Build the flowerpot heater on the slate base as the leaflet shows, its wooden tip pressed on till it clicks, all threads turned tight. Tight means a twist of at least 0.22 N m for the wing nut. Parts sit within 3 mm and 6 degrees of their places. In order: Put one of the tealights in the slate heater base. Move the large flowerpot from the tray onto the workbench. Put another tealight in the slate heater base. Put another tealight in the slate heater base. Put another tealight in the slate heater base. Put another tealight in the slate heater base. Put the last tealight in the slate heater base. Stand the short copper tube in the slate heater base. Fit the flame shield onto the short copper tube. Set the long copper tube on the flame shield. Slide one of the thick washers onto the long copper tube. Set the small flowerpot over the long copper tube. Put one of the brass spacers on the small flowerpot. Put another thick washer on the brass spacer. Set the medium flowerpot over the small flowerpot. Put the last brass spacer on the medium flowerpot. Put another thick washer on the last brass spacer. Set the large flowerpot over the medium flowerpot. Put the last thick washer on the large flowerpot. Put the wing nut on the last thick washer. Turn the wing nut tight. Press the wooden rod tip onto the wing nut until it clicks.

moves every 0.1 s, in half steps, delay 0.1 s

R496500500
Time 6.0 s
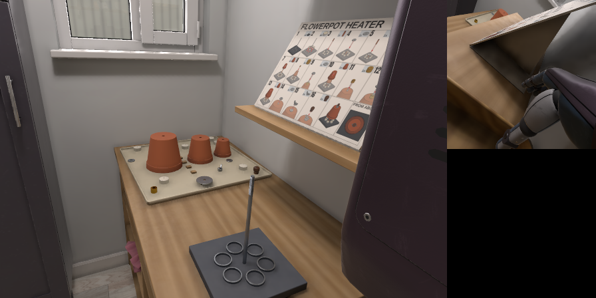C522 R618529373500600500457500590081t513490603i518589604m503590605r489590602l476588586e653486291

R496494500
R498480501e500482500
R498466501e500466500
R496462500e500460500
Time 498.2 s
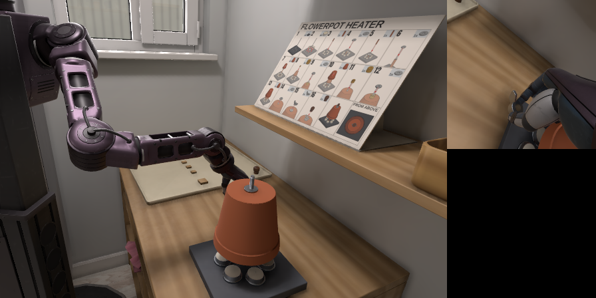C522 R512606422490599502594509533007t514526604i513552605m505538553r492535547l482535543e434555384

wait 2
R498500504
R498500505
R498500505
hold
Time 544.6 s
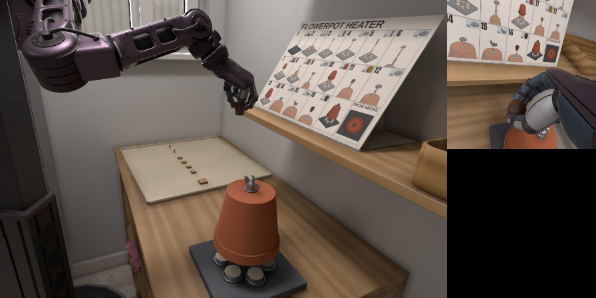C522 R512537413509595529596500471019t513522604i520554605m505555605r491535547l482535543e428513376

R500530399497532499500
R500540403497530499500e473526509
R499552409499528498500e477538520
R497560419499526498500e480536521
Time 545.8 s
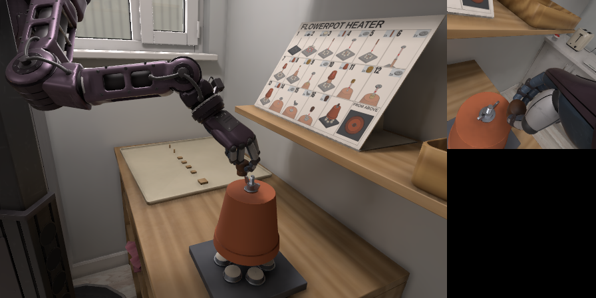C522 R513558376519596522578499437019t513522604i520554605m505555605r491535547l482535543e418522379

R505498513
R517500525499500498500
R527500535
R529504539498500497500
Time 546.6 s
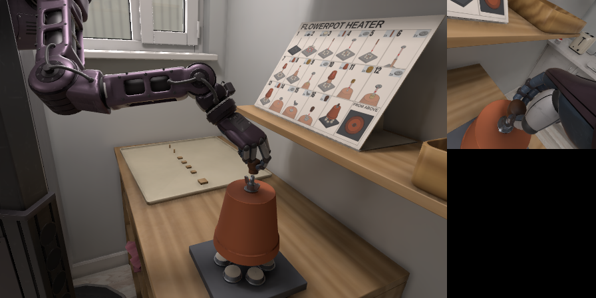C522 R519561384521595522578497437019t513522604i520554605m505555605r491535547l482535543e424525384

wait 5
R498498504
hold
Rt502524491m500490496r500501500
hold
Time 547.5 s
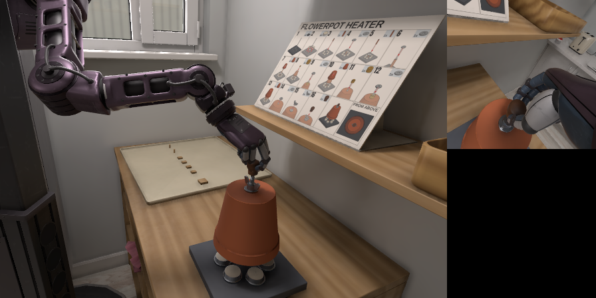C522 R519562384521595522578497437019t513522604i520554605m505555605r491535547l482535543e423525384

R499498503
hold
hold
R497500499498500501500
R497502499
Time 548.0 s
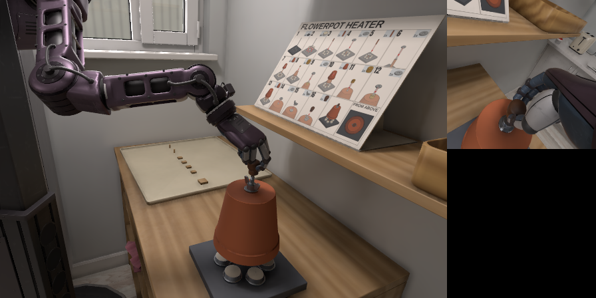C522 R519562384521595521578497437019t513523604i520554605m506555605r492536547l482535543e424525384

R498500501498500501500
hold
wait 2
R498500501
R498504501
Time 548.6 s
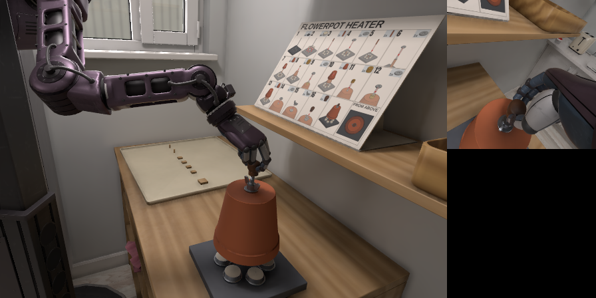C522 R519562384520596521578497437019t513523604i520554605m506555605r492536547l482535543e424525384

R497506502
R498506504
R498506504
R499508503
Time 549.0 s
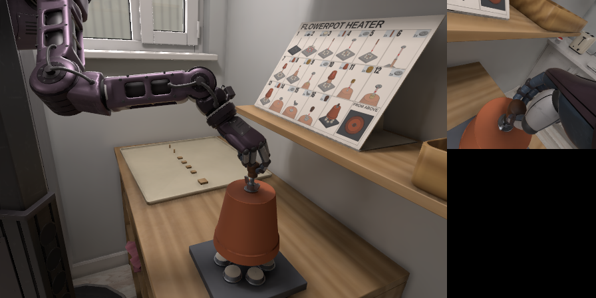C522 R519563384520596521578497437019t514523604i520554605m506555605r492536547l482535543e424526384

hold
hold
hold
hold
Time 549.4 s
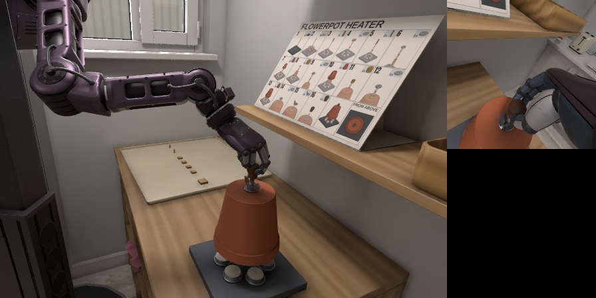C522 R519564384520596521578497437019t514523604i520554605m506555605r492536547l482535543e424526385

R499502503
hold
R499500503
R501498502
hold
R498498501
R496496500
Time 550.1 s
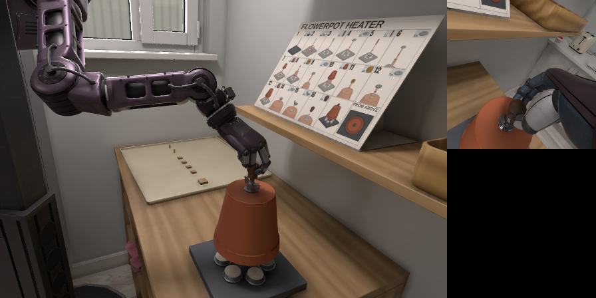C522 R519563384520596521578497437019t514523604i520554605m506555605r492536547l482535543e424526385

R496500500
R498504501
R498506501
hold
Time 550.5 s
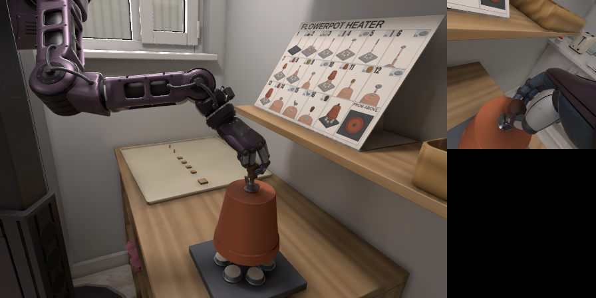C522 R519563383520596521578497437019t514523604i520554605m506555605r492536547l482535543e424526385

hold
R498504504
R496502505
R498502504
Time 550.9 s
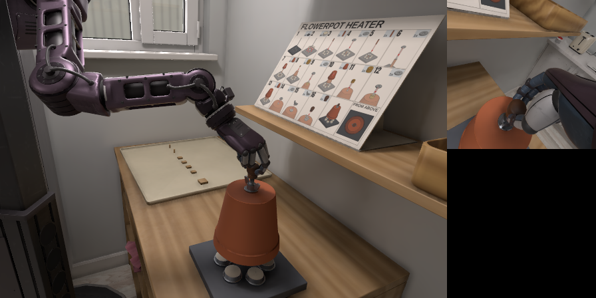C522 R519564384520596521578497437019t514523604i520554605m506555605r492536547l482535543e424526385

R498500505
R498498508
R499500507
R498504505
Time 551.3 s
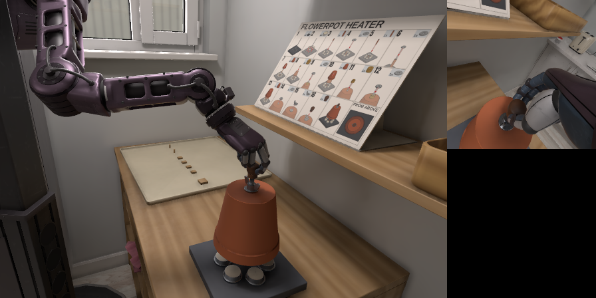C522 R519563384520596520578497437019t513523604i520554605m506555605r492536547l482535543e424526385

hold
R496506505
R498506504
R498504504
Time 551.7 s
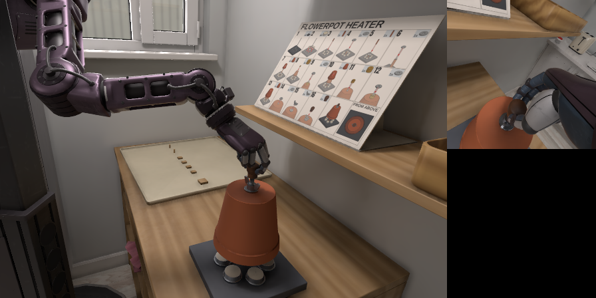C522 R519564384521596520578497437019t513523604i520554605m506556605r492536547l482535543e424526385

R500500504
R500502504
R498504504
R498504504
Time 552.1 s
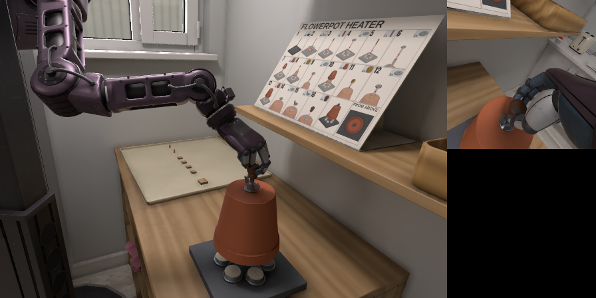C522 R519564384520596520578497437019t513523604i520554605m506556605r492536547l482535543e424526385

R498506504
hold
R499508503
hold
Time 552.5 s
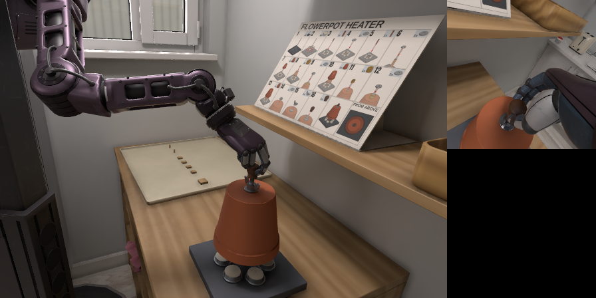C522 R519564384521596520578497437019t513523604i520554605m506556605r492536547l482535543e424526385

R498510504498500501500
hold
R498512504
R499514503t503523492m499489496
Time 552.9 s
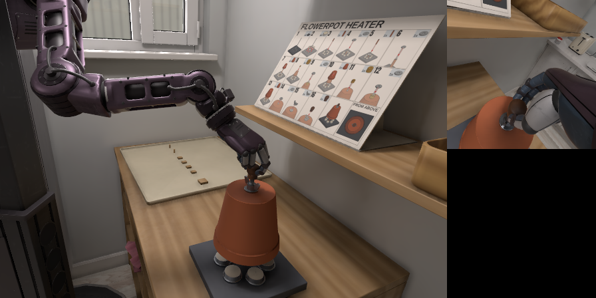C522 R519564384521596520578496437019t513523604i520554605m506555605r492536547l482535543e424526385

R499516503
R498518504
hold
R498518501499500503500
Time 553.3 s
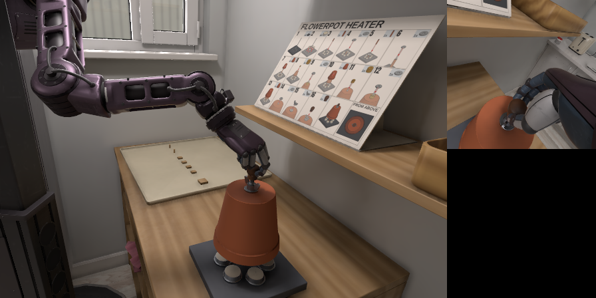C522 R519565384521596520578496437019t514523604i520554605m505555604r492536547l482535543e424527386

R498514504
R498514504
R497516502
R497518502
hold
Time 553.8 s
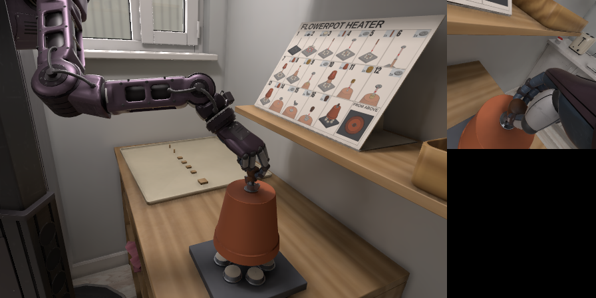C522 R519566384521596519578496438019t515523604i520554605m505555604r492536547l482535543e424527386

R498520504
R501500502500500500500
R501500502
hold
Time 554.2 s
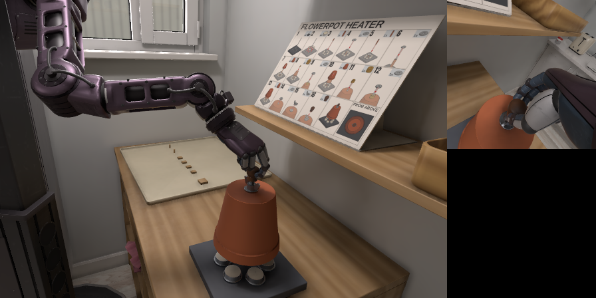C522 R519566384521596519578496438019t515523604i520554605m505555604r492536547l482535543e424527386

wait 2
Rt500522493i498489497m500491497
R499502503t500511498i499495499m500495499
R499500503t500499500i500501500m500501500
Rt500498500i500502500m500502500
Rt500496500i500504500m500504500
Rt500490500i500512500m500512500r500499502l500499502
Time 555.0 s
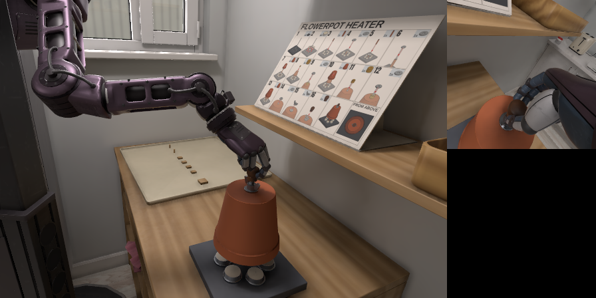C522 R520566384521596519578496438024t514520605i520556605m505557605r492536547l482535543e424527386

R497496502t499486500i500514500m500515501r500499503l500499503
R497482502t499491500m500510501r500497504l501498503
R497466502t499496500r500499505l501499504
R494454506t499500500
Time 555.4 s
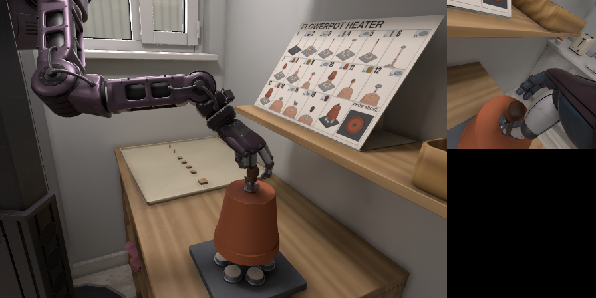C522 R519564384521596519578496438050t514508605i520570606m505570606r492534551l482533546e424526385

R486448512r500501503l500500503
R469450527r500500502
R453456538
R443460546
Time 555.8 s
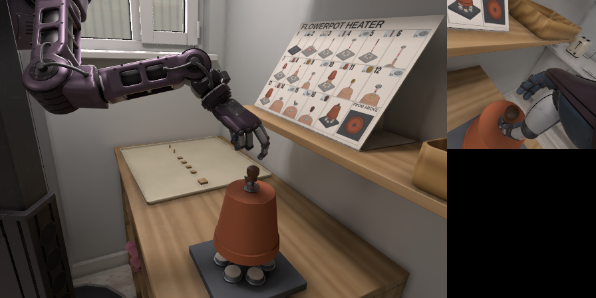C522 R515553387521596519578495438050t513508605i520570605m505571606r492534555l482533550e422524383

R443464546r500500501
R454472537
R467480528
R482490517
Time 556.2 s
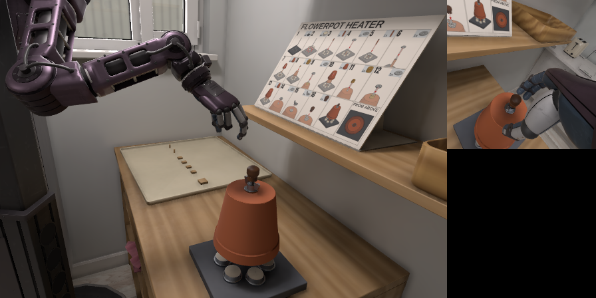C522 R505547395521596519578495437050t513508605i520570605m505571606r492534556l482533550e415525382

hold
hold
hold
hold
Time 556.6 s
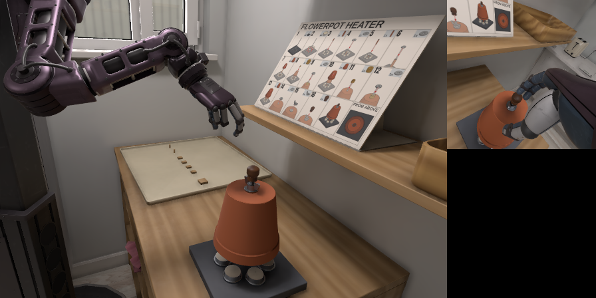C522 R504546396521596519578496438050t513508605i520570605m505571606r492534556l482533550e414526382

hold
hold
hold
hold
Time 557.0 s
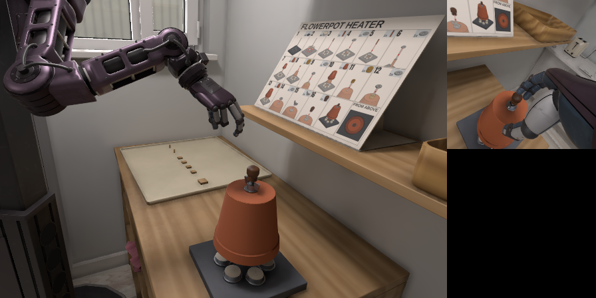C522 R504546396521596519578496438050t513508605i520570605m505571606r492534556l482533550e414526382

hold
hold
hold
hold
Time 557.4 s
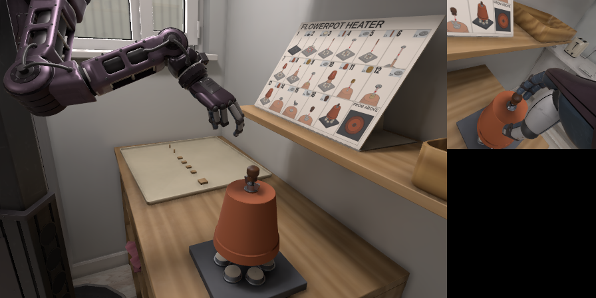C522 R504546396521596519578496438050t513508605i520570605m505571606r492534556l482533550e414526382

done
